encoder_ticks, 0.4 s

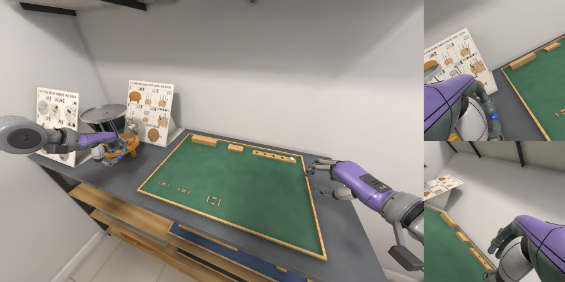R joints 88 67 -72 121 37 -14 38, 535 -108 113, 44 43 -79, 57 54 62, 26, tips 15 26 124, 24 67 125, 6 68 125, -10 40 66. L joints 104 121 -86 123 92 -31 12, 364 467 106, 18 -13 -98, -98 -13 -16, 4, tips 18 -33 106, 19 -59 108, 7 -44 64, -10 -42 57. Torso joints 386. Base. Head 26 36. Camera 179 38 432, 73 35 -58, 43 -90 0
3052,2815,1224,3425,2474,1894,2481,26,15,26,124,24,67,125,6,68,125,-10,40,66,3232,3425,1072,3447,3090,1694,2187,4,18,-33,106,19,-59,108,7,-44,64,-10,-42,57,386,0,0,2048,2340,2452

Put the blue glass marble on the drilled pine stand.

3051,2814,1224,3424,2473,1894,2481,26,15,26,124,24,67,125,6,68,125,-10,40,67,3354,3471,957,3261,3326,1685,1913,0,18,-35,105,19,-56,106,7,-44,64,-10,-42,57,387,0,0,2048,2339,2452
